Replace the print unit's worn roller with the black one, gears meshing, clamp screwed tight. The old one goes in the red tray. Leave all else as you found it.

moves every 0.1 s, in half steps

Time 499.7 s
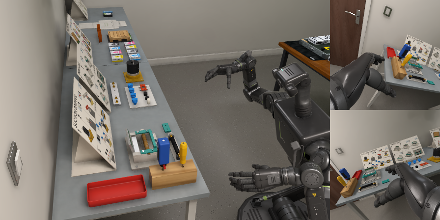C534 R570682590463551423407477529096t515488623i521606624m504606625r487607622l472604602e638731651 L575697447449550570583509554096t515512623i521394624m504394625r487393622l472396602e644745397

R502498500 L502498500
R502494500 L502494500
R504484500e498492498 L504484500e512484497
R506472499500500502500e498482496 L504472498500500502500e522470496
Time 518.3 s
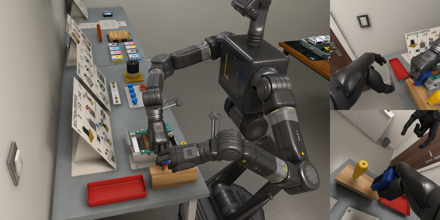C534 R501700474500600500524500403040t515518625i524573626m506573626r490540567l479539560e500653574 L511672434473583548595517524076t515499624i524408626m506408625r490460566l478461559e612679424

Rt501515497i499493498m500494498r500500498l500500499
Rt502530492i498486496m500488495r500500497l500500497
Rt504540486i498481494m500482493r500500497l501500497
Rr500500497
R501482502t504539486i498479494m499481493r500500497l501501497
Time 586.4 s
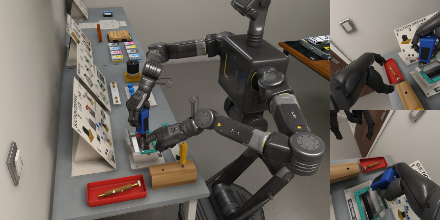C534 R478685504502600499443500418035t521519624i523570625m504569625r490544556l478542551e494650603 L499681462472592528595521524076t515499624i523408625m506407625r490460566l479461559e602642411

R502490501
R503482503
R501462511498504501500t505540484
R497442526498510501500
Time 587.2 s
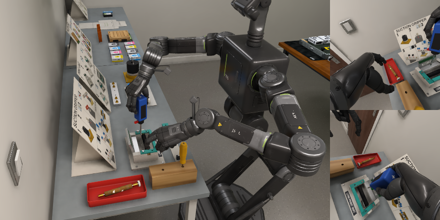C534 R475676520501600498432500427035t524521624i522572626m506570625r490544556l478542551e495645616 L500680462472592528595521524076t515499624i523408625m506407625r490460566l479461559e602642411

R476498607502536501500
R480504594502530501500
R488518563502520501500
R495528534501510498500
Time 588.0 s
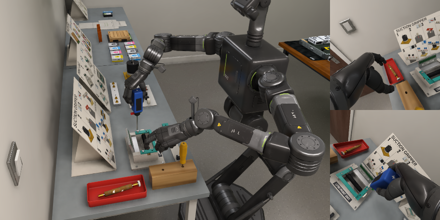C534 R470681539501600499417501444035t523521624i523572626m506570625r490544556l478542551e500647631 L499681462472592528595521524076t515499624i523408625m506407625r490460566l479461559e602642411

hold
R503500503
R505504505t500538485
R505506505
R503504503
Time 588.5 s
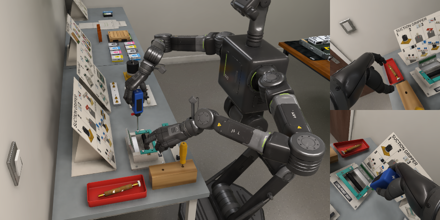C534 R471682539501600499417501444035t523521624i523572626m506570625r490544556l478542551e500647632 L499681462472592528595521524076t515499624i523408625m506407625r490460566l479461559e602642411

hold
R502498501
hold
Rt500538485m499482493
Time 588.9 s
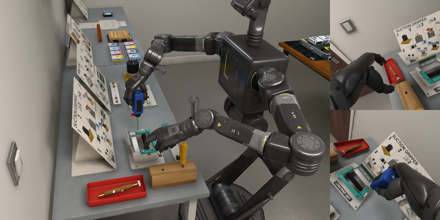C534 R471683539501600499417501444035t524521624i523572626m506570625r490544556l478542551e500648631 L499681462472592528595521524076t515499624i523408625m506407625r490460566l479461559e602642411

hold
R501498502
R501504502
R501506502
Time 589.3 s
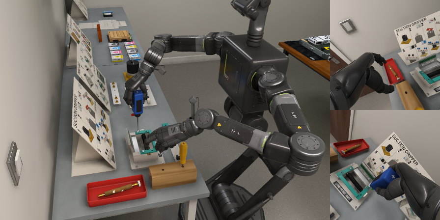C534 R471683539501600499417500444034t525521624i522572626m505569625r490544556l478542551e500648631 L499681462472592528595521524076t515499624i523408625m506407625r490460566l479461559e602642411

R503508503
hold
R501510504
hold
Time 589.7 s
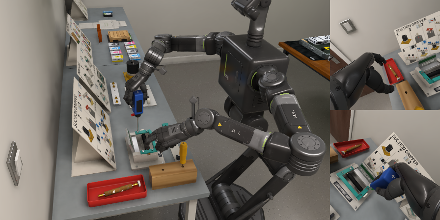C534 R471683539501600498417500444034t525521624i522572626m505569625r490544556l478542551e500648632 L499681462472592528595521524076t515499624i523408625m506407625r490460566l479461559e602642411

R501508504
Rm501484494
hold
R501510502
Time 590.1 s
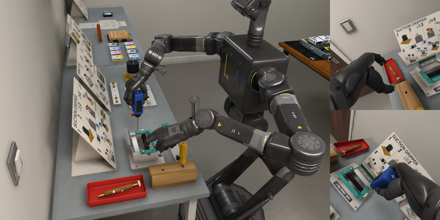C534 R471683539501600499417500444034t525521624i522572626m505569625r490544556l478542551e500648632 L499681462472592528595521524076t515499624i523408625m506407625r490460566l479461559e602642411

R501512502
hold
R501510504
hold
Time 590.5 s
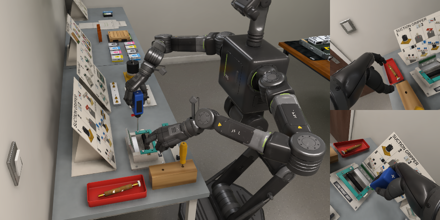C534 R471684539501600498417500444034t525521624i522572626m505569625r490544556l478542551e500648632 L499681462472592528595521524076t515499624i523408625m506407625r490460566l479461559e602642411

R501510504
R501512504
hold
hold
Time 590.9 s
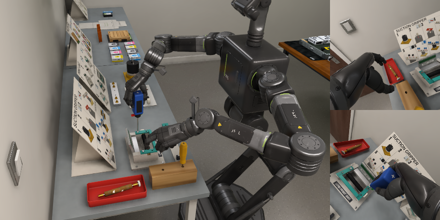C534 R471684539501600498417500444034t525521624i522572626m505569625r490544556l478542551e500649632 L499680462472592528595521524076t515499624i523408625m506407625r490460566l479461559e602642411

hold
R501512504
hold
hold
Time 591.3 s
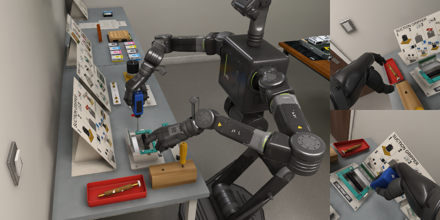C534 R471684539501600498417500444034t525521624i522572626m505569625r490544556l478542551e500649632 L499680462472592528595521524076t515499624i523408625m506407625r490460566l479461559e602642411

hold
R501512504
hold
hold
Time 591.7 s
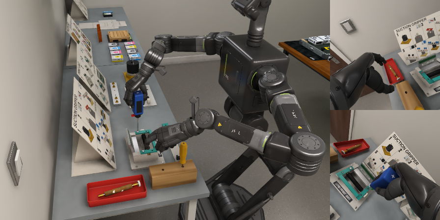C534 R471684539501600498417500444034t525521624i522572626m505569625r490544556l478542551e500649632 L499680462472592528595521524076t515499624i523408625m506407625r490460566l479461559e602642411

R501512504
hold
R501512504
hold
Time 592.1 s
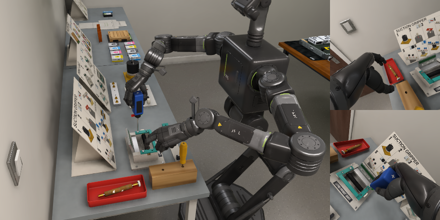C534 R471684539501600498417500444034t525521624i522572626m505569625r490544556l478542551e500649632 L499680462472592528595521524076t515499624i523408625m506407625r490460566l479461559e602642411

hold
R501512504
hold
hold
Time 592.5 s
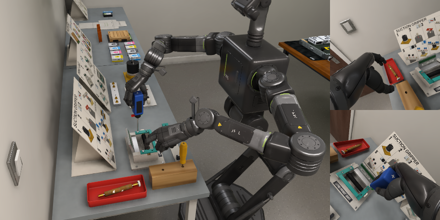C534 R471684539501600498417500444034t525521624i522572626m505569625r490544556l478542551e500649632 L499680462472592528595521524076t515499624i523408625m506407625r490460566l479461559e602642411

R501512502
hold
R501512504
R501512504
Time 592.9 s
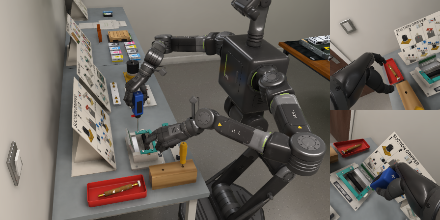C534 R471684539501600498417500444035t521521624i523572626m506571625r490544556l478542551e500649632 L499681462472592528595521524076t515499624i523408625m506407625r490460566l479461559e602642411

hold
Rt507538485m499479492
Rt513538485i498479494m498476491
hold
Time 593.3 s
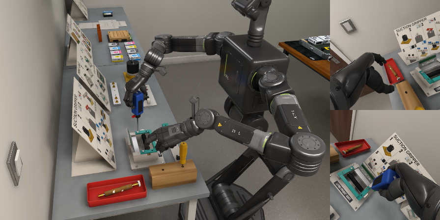C534 R471684538501600498418500443036t514522624i524571625m507574626r490544556l478542551e500649632 L499681462472592528595521524076t515499624i523408625m506407625r490460566l479461559e602642411

Rt516538484
hold
hold
hold
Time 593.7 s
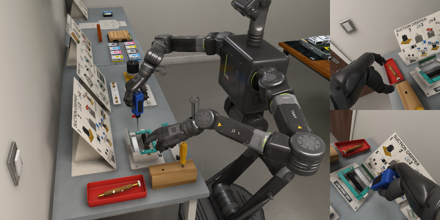C534 R471684539501600498418500443036t516522624i525571626m507574625r490544556l478542551e500649632 L499680462472592528595521524076t515499624i523408625m506407625r490460566l479461559e602642411

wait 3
Rt515539484i496478493
hold
hold
R500512506501498498500
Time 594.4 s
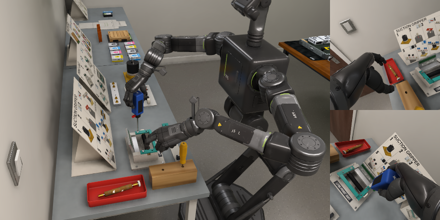C534 R471684539501600498419500442036t516521624i525571625m507574625r490544556l478542551e500649632 L499681462472592528595521524076t515499624i523408625m506407625r490460566l479461559e602642411

R500510506501492498500
R500508506501482498500
R500506506502476499500
R501504504500472500500
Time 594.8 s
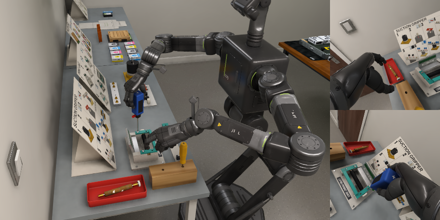C534 R471684539501600499427500432036t521521624i525571625m506572625r490544556l478542551e501649634 L499681462472592528595521524076t515499624i523408625m506407625r490460566l479461559e602642411

R503502505500470500500i496477493m499480493 L502496501
R503500503501470498500 L510494484502500501500
R503500503501474498500 L519490466
R503498503500480500500t505539485m500484494 L528486449504500501500
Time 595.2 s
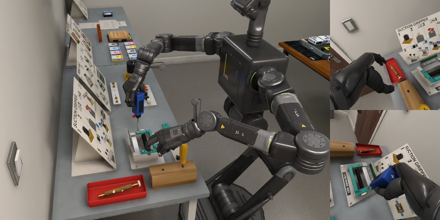C534 R470684539502600499445500417034t529521624i522572625m505568625r490544556l478542551e502649635 L501680458472592529595521524076t515499624i523408625m506407625r490460566l479461559e606641411

R503496503500488500500 L531484444
R503490503500494500500 L532484442504502501500
R501482502 L532484442504502501500
R501458502t500537486m500486495 L532484442
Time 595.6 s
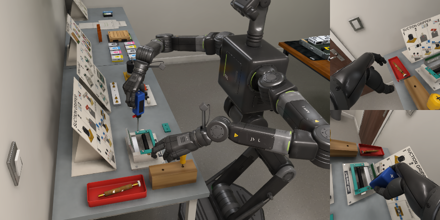C534 R471684539501600500449501414033t531522624i522572626m505568625r490544556l478542551e502649636 L507677446472591532595521524076t515499624i523408625m506407625r490460566l479461559e618636412

R503432497500500500500 L532484442504500501500
R514416471498492499500t490537486i500478493m501484493 L533484443
R529444443501480496500t484536487i500477493m501487494e475472446 L532484442504500501500
R538470417501472496500e471480427 L526488449e530494510
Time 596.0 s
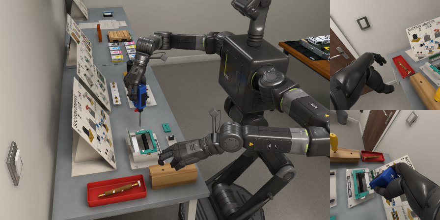C534 R473672534502600499454500411033t530522624i522572626m505568625r490544556l478542551e499644630 L512674436472590534595521524076t515499624i523408625m506407625r490460566l479461559e627632414

R540488403502466499500e473490414 L519490459502502501500
R543498399501464498500t496538485i499478493m500482492e477498407 L510494478502502501500
R543498399501464498500t499538485
R546498400501464498500t501538485
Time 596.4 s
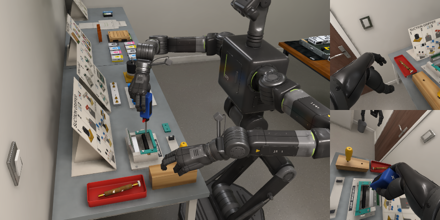C534 R482671511503600502480503402035t523521624i523572626m505570625r490544556l478542551e494642612 L515673430472589535595521524076t515499624i523408625m506407625r490460566l479461559e630632415

R546498402500464500500
R546498400498464499500
R544498400499464498500t500539485
R544498400501464498500
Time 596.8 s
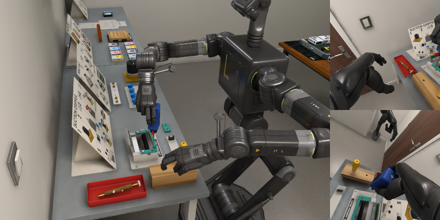C534 R491672491504600503505503400034t526521624i523572626m505569625r490544556l478542551e494643591 L515673430472589535595521524076t515499624i523408625m506407625r490460566l479461559e630632415

R544498402501466498500e523490386
R541508412500468500500t500539485m500483494e528488402
R535522429498474499500e525484420
R521532460498484499500e515488456
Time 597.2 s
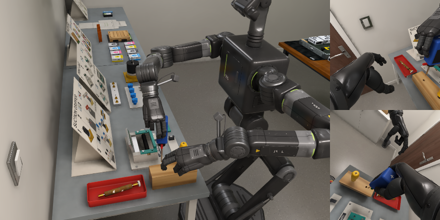C534 R499675474504600505525504403034t529521624i523572625m505568625r490544556l478542551e499641571 L515674430472589535595521524076t515499624i523408625m506407625r490460566l479461559e630632415

R507532487e505492489
R501522502e500496500
hold
Rt498539485i498478494m500485494
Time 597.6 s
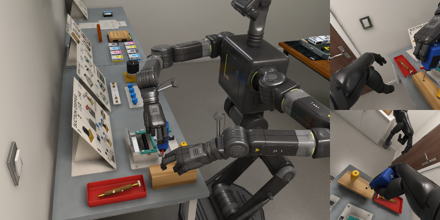C534 R499679473504600504527503404034t530521624i523572625m505567625r490544556l478542551e499640570 L515673430472589535595521524076t515499624i523408625m506407625r490460566l479461559e630632415

R501496502
hold
hold
R503500505500494500500
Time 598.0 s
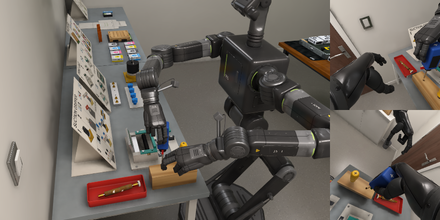C534 R499680473504600504527503404033t531522624i523572626m506567625r490544556l478542551e499640570 L515673430472589535595521524076t515499624i523408625m506407625r490460566l479461559e630632415

R503504505498488499500e502498492
R505510503498486499500
R503512503498488499500e503498497
R503516503e502498492
